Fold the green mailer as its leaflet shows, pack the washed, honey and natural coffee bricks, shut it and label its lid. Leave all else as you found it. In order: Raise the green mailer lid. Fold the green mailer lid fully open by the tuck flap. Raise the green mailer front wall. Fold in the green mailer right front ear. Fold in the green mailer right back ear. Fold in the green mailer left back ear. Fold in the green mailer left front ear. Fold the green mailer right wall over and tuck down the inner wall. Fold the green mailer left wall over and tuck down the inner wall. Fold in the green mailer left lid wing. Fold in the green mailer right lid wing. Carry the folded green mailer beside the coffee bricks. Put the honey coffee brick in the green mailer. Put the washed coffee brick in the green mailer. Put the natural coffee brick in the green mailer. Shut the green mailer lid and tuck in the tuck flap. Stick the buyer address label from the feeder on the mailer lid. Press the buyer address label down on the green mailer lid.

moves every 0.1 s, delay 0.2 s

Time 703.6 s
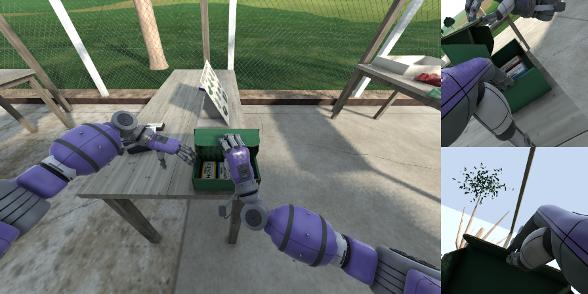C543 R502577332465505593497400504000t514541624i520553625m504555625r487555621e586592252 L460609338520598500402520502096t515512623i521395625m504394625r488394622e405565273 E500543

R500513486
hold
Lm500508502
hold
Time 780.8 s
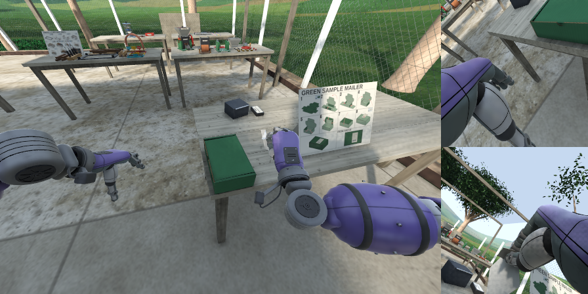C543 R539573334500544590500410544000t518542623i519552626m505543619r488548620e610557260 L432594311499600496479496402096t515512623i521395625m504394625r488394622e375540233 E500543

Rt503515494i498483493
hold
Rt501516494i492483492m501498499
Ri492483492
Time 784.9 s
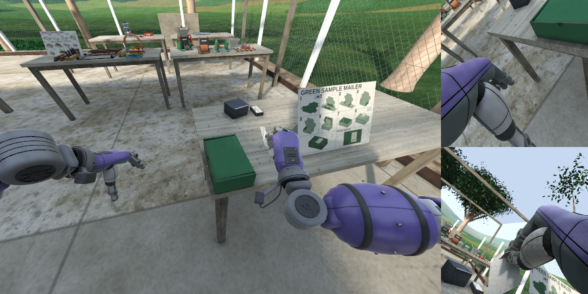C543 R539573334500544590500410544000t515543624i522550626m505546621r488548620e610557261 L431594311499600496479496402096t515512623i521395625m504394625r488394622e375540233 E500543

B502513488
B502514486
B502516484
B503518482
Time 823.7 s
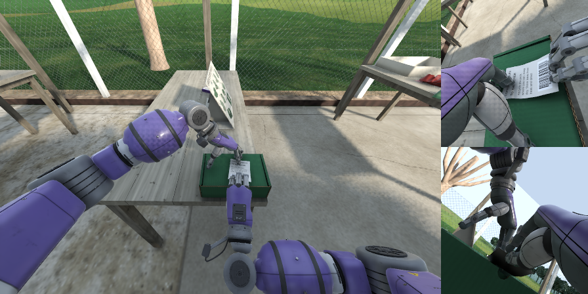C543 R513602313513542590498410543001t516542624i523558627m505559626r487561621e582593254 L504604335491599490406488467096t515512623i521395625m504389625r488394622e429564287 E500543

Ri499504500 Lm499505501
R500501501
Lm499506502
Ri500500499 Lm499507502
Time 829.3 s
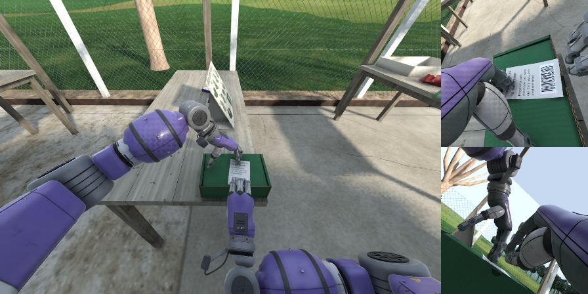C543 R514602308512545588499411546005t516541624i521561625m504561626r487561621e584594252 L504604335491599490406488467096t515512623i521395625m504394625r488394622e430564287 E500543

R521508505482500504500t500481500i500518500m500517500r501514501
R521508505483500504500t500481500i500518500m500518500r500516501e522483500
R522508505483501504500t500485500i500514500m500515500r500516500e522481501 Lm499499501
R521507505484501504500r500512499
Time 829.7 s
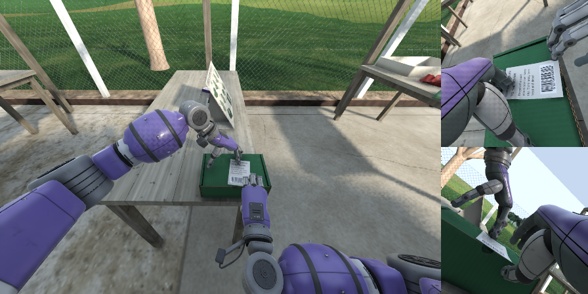C543 R523606309510567573504426567045t515517624i521577625m504577626r488575622e593589250 L504604335491599490406488467096t515512623i521395625m504394625r488394622e429564287 E500543

R513504503490501503500r500507499
R504502501496500501500
hold
R500500501
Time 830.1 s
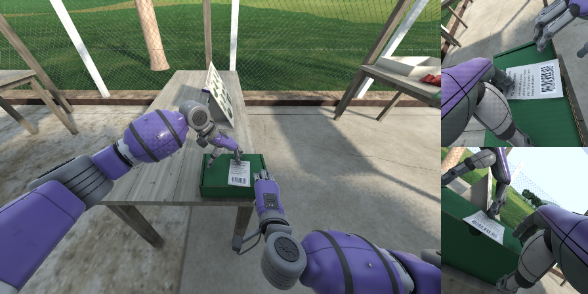C543 R531609310506581558509442581074t515503624i521591625m504592626r488591622e600582249 L504604335491599490406488467096t515512623i521395625m504395625r488394622e429564287 E500543

hold
Lm500498501
hold
hold
hold
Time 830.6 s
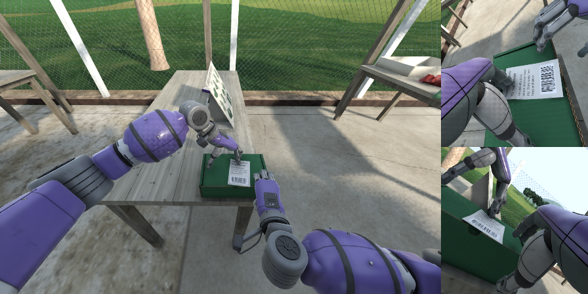C543 R531609310506582557509442581074t515502624i521591625m504592626r488592621e601582250 L504604335491599490406488467096t515512623i521395625m504394626r488394622e429564287 E500543

hold
Lm499498500
hold
hold
hold
Lm499498500
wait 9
Lm499498501
hold
R500504501
R500509501
R500512500
R500512500
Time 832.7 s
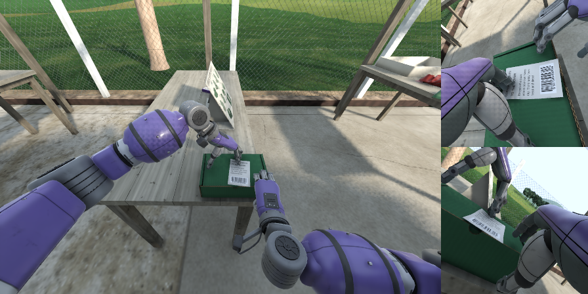C543 R531610310507582557509442581074t515502624i521591625m504592626r488592621e601582249 L504604335491599490406488467096t515512623i521395625m504394626r488394622e429564287 E500543

R500509501 L499506501498498503500m500497500
R500505501 L498506502498496502500
Rm501499500 L498506504498494502500
Rm501498500 L497506505498493502500
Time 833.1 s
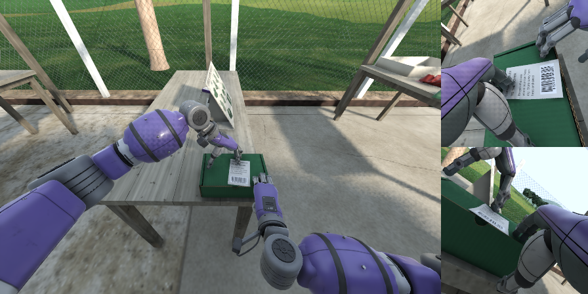C543 R531614310506581558509442581075t515502624i521592625m503593625r488592621e600583248 L504604335491599490407488466096t515512623i521395625m505394625r488394622e430564287 E500543

L497506505498493503500m497498500
Ri499499500m501497500 L497506505498493503500m496499500
L497505504499495502500m496501501
L497506503499497502500m495502501
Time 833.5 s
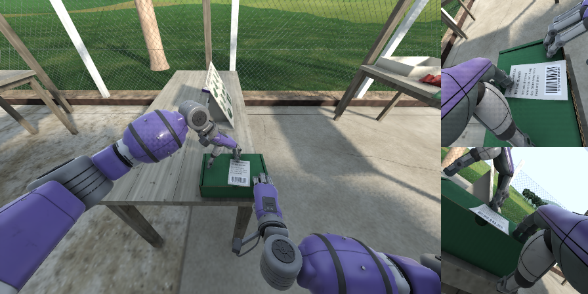C543 R531614310507581558509441581076t515502624i521592625m504594625r488592621e600583248 L504604336492599488410488458096t515512623i521395625m506391625r488394622e429564287 E500543

Rm501496500
Ri500498500 L498505501m496503501
Lm497504502
Rm501495500
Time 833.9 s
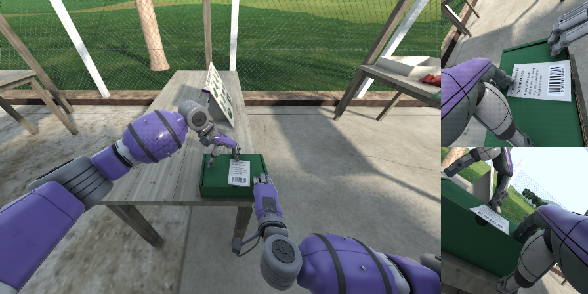C543 R531614311506581558509441581076t515502624i521592625m504593625r488592621e600583248 L504604337493599489411488456096t515512623i521395625m504391624r488394622e429564287 E500543

Ri500498501 Lm498505502
hold
Rm500495501 Lm498505501
Lm498506501
hold
Rm500495500 Lm499507502
hold
Rm500494500 Lm499507502
Lm499508502
hold
Ri500499500
Lm499509502
hold
Lm500509502
Ri500499499 Lm500510501
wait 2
Ri500499500m500494500
Lm500508502
hold
Ri500499501
R501502500 L498504499m500507502
R501499500i500500501m501493500 L498500499
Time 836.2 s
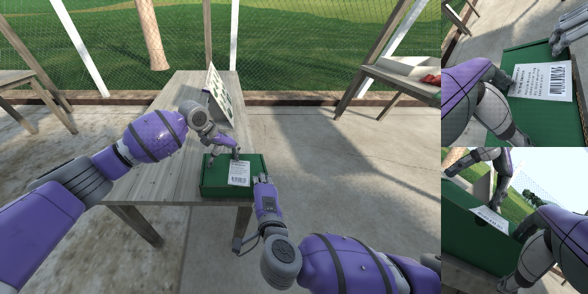C543 R531614311506581558509441580075t515502624i521591625m504592625r488592621e600583248 L504604337492599489411488455096t515512623i521395625m504395625r488394622e429564287 E500543

R503496501 L499497497498501502500
R508496501 L504497492499504502500
R511498501m500498500 L508498488499506501500m500501500
R512500502m499504500e511489498 L510500487499506501500m500495499
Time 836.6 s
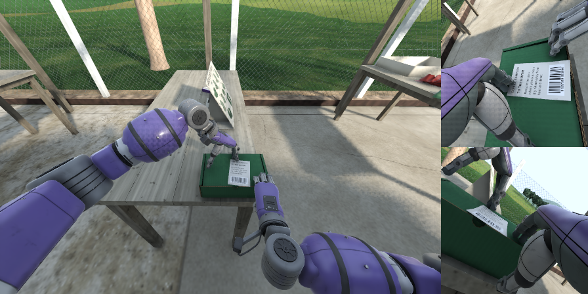C543 R532612310507582558508442581072t515502624i521591626m505587625r488592621e601583248 L503603336491599488411487456096t515512623i521395625m504400627r488394622e429564287 E500543

R510502502m499506500e509491499 L507503490500505501500m500493499
R506505501 L503507495500503500500m500494499
R501507500 L500508494
L497508484m501496499
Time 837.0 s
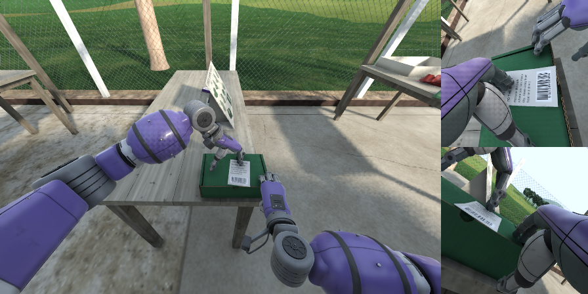C543 R536613311506582557509442581074t515502624i521591626m504590625r488592621e604579247 L507603332489599489408486464096t515512623i521395625m504397626r488394622e431564287 E500543

Ri500500499 L496507476
R500503500499499500500 L496507472
L495507472m503502501e486503493
Ri500499500 L495507471m503503502
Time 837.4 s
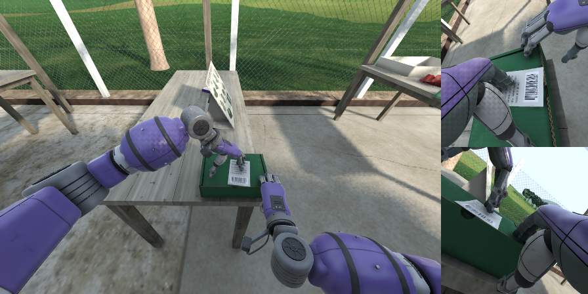C543 R536614311506581558509442581075t515502624i521593625m504593625r488593621e604579247 L506604325491599490408488463096t515512623i521395625m502391624r488394622e427566285 E500543

R500502501 L494506472m503505503
Ri500498501m501497501 L494507473m503507503
L490507478m503509503
Rr500499500 L484507488m503510503
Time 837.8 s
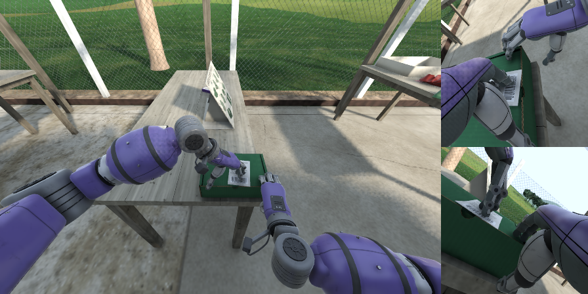C543 R536614311506581558508442581076t515502624i521593625m504593625r488593621e605579246 L504604314491599491408488463096t515512623i521395625m503388624r488394622e421568281 E500543

Ri500498500 L481506500m502512503
L484505511m500513503
Rm500497500 L490505518m499515503
Rm500496500 L496505525m497513502
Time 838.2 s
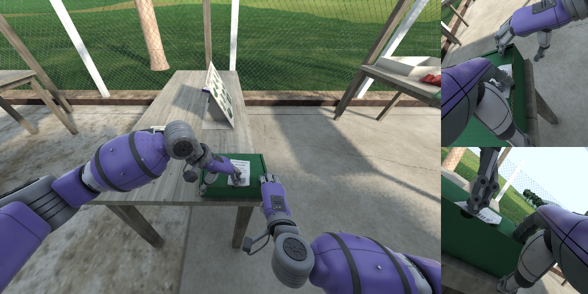C543 R536613311506581558508441581075t515502624i521592625m504593626r488592621e605579247 L499604311492599490407489464096t515512623i521395625m508388624r488394622e415568278 E500543

L499505528m496511502
L501504529m495506501
L501504529m495500501
L501504530m495496501
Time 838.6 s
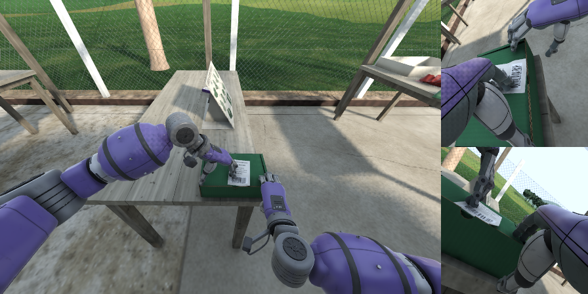C543 R536613311506581558508442581075t515502624i521592625m504593625r488592621e605579247 L499604320491599489407488465096t515512623i521396625m508403626r488394622e417567280 E500543

Rm500495500 L505504526m496494501
L511504519m495491500
L516504511m496488500
L521504505m496486500
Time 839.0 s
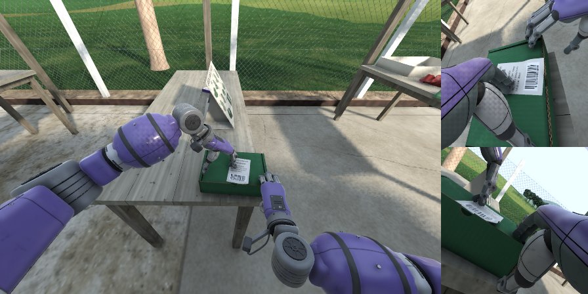C543 R536613311506581558508442581075t515502624i521592625m505593626r488592621e605579247 L501604331491599489407487465096t515512623i521395625m505407626r488394622e424565285 E500543

Rm499494499 L524505499m498484499
L525505495m499482498
Ri500498501 L519506490m499481498
Rm499494500 L509506482m500483498
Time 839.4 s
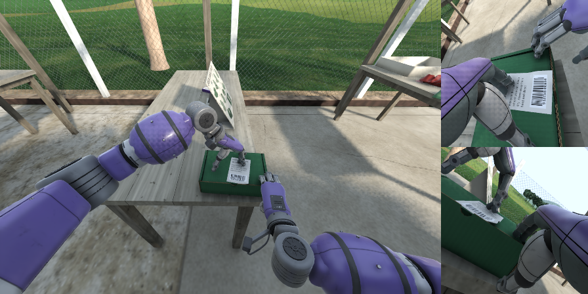C543 R536613311506581558508442581075t515502624i521592625m504593625r488592621e605579247 L510603332490599489408487464096t515512623i521395625m501402626r487394622e432564288 E500543

L501507474e491504495
L497507472m504495499
L496506472m505501501
L496506472m504505502
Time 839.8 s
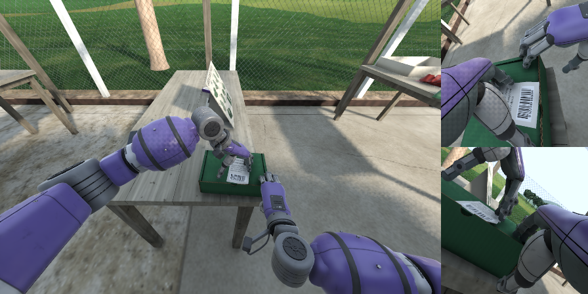C543 R536614311506581558508442581074t515502624i521591626m504592625r488592621e605579246 L513604324491599490408488463096t515512623i521395625m499381622r488394622e432566287 E500543

Ri501499499 L496505471i502504502m504508503
L495505471i501502501m504510504
L496505476i501500500m505513504
Rm499495501 L497505486m504515504
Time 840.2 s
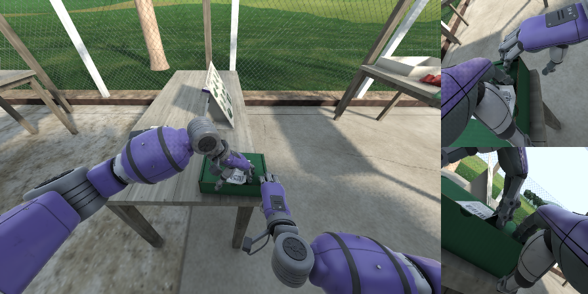C543 R536614311506581558508441581074t515502624i521591625m504591625r488592621e605579246 L512605313491599490408488463096t515512623i521395624m502380622r487393622e427569284 E500543

Lm503516504
Ri500500501 Lm502517503
Rm499496500 Lm501518502
R501501500i499500500 L498503499m501518502
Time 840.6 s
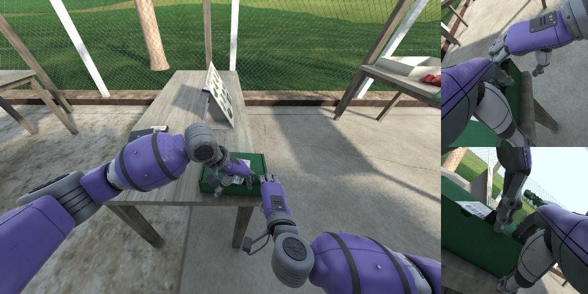C543 R536613311506581558508441581074t515502624i522591625m504591625r488592621e605579247 L511605309491599490408488463096t515512623i521396625m505387624r488394622e424570282 E500543

R501497500i499500500 L497498499m501517502
R502492501 L497489499m501516502
R505486503i500501500 L497477499
R511483504m500502500 L490472500m500499500
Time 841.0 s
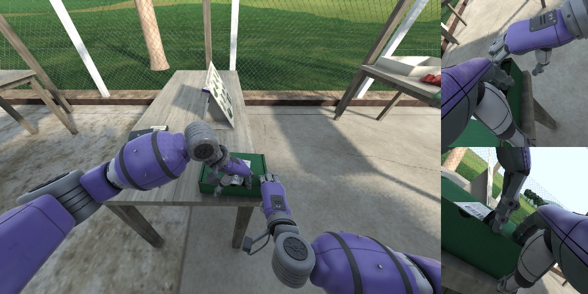C543 R536613311506582558508442581072t515502624i521591625m504588625r488592621e605579246 L511604308490599489408487464096t515512623i521396625m505399626r488394622e424569282 E500543

R518485504m501504500 L476478501m499490499
R525488505 L464484502m498489499
R530490505 L458489502m499493499
R533492504m500501500e523468486 L456491502e465488483
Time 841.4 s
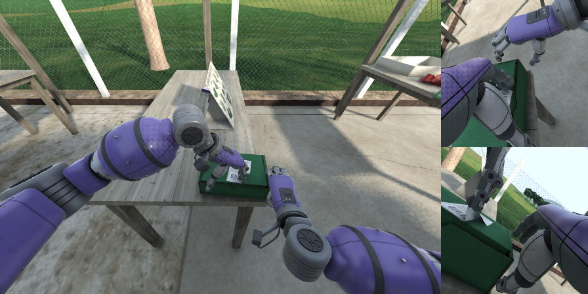C543 R542606313506582557508442581074t515502624i521592625m504590625r488592621e609574245 L503594308489599488408486464096t515512623i521396625m505399626r488394622e421565283 E500543

R535494504e521466485 L455493502
R535494505 L455492502
R535494505 L455493502
R528495503 L464494502
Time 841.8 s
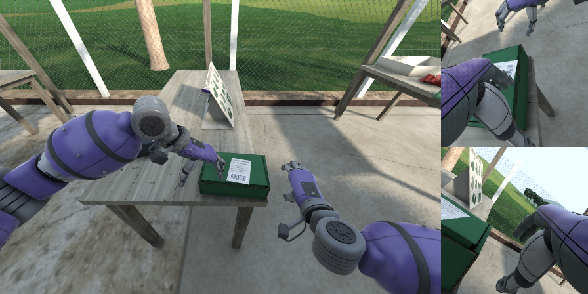C543 R556603314506582557508442581074t515502624i521592625m504591625r488592621e618561240 L485590309489599488408486464096t515512623i521396625m504394625r488394622e406560276 E500543

R515497501 L481497501
hold
hold
hold
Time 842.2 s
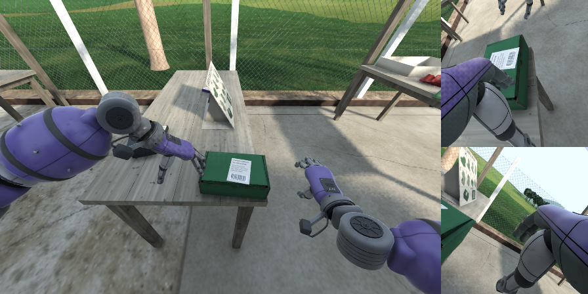C543 R565601316506582557508442581074t515502624i521592625m504591625r488592621e623550233 L473588310490599488408486464096t515512623i521396625m504394625r488394622e397557269 E500543

hold
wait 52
L511509508500503500500
L522517516500506500500
L527522520500508500500
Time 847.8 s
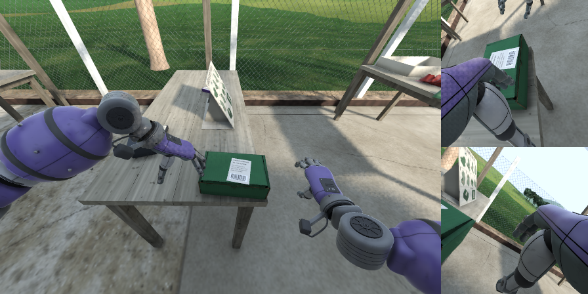C543 R565601316506582557508442581074t515502624i521592625m504591625r488592621e623551233 L473588310489599488408486464096t515512623i521396625m504394625r488394622e397557269 E500543

L523522518500507500500
L515522511500505500500
L506520504
L501516501
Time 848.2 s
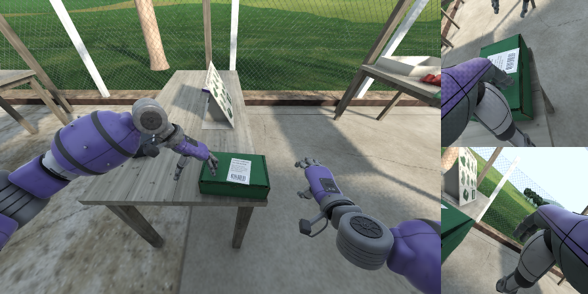C543 R565601316506582557508442581074t515502624i521592625m504591625r488592621e623551233 L482596317488599489405485473096t515512623i521396625m504394625r488394622e407562276 E500543

L500512500501500500500
L500511500
L500510500
L500508500
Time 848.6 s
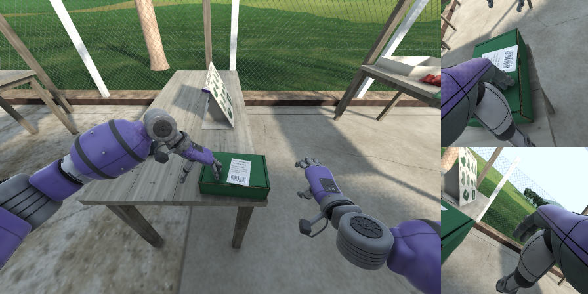C543 R565601316506582557508442581074t515502624i521592625m504591625r488592621e623551233 L484603318488599489404486475096t515512623i521396625m504394625r488394622e409565276 E500543

R500501501 Lm499498501
Lm499497501
Lm499496501
Lm499495501
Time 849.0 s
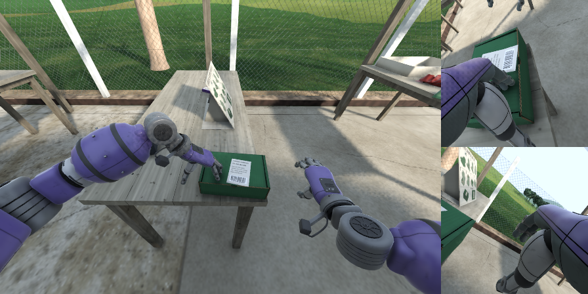C543 R565601316506582557508442581074t515502624i521592625m504591625r488592621e623551234 L485604319490599491404488475096t515512623i521396625m505396624r488394622e409566275 E500543

hold
Lm498494501
hold
L499503499m498493501
L499498500
L499491500m499493500
L500482500
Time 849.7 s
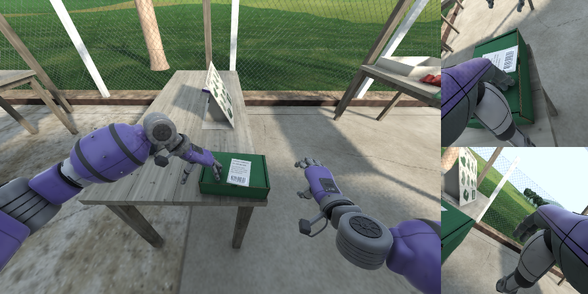C543 R565601316506582557508442581074t515502624i521592625m504591625r488592621e623551234 L485604318490599491404488475096t515512623i521396625m504396626r488394622e408566275 E500543

L493475500m501502499
L483475499m501504499
L471478499e480484491
L463483498
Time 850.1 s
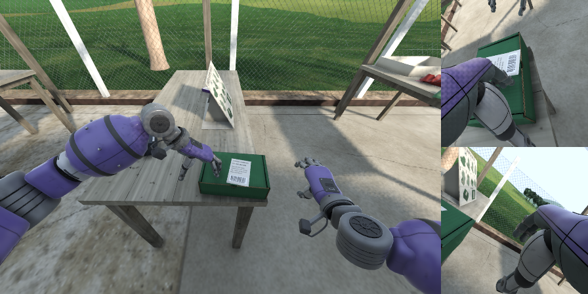C543 R565601316506582557508442581074t515502624i521592625m504591625r488592621e623551233 L483598318488599490404486475096t515512623i521396625m503390626r488394622e408563276 E500543

L458486498m500501500
L458488498
L470491499
L488497499
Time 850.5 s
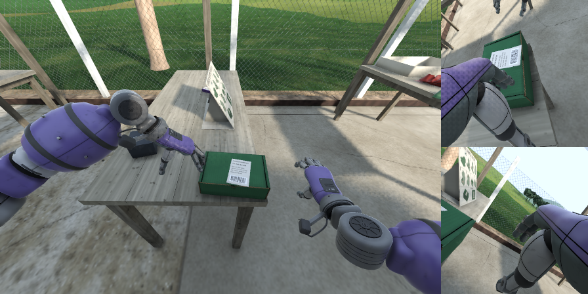C543 R565601316506582557508442581074t515502624i521592625m504591625r488592621e623551234 L469590317488599490404486475096t515512623i521396625m504393625r488394622e399557271 E500543

L498500500
hold
hold
hold
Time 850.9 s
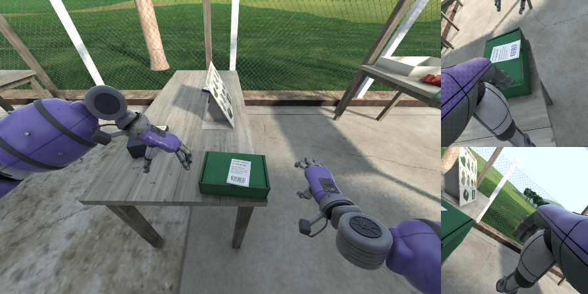C543 R565601316506582557508442581074t515502624i521592625m504591625r488592621e623551234 L461588317488599490404486475096t515512623i521396625m504394625r488394622e394555267 E500543

hold
hold
hold
hold
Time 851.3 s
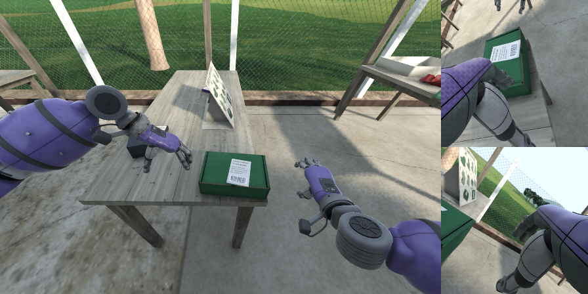C543 R565601316506582557508442581074t515502624i521592625m504591625r488592621e623551234 L461588317488599490404485475096t515512623i521396625m504394625r488394622e395555267 E500543

hold
hold
hold
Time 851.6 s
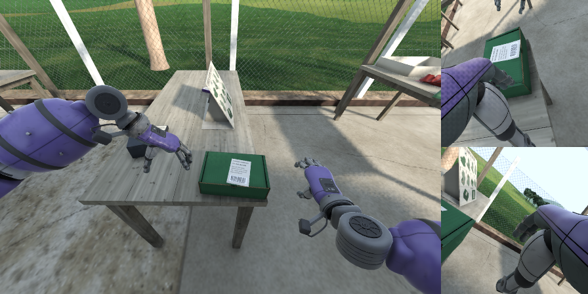C543 R565601316506582557508442581074t515502624i521592625m504591625r488592621e623551234 L461588317488599490404485475096t515512623i521396625m504394625r488394622e395555267 E500543

hold
hold
hold
hold
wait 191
done
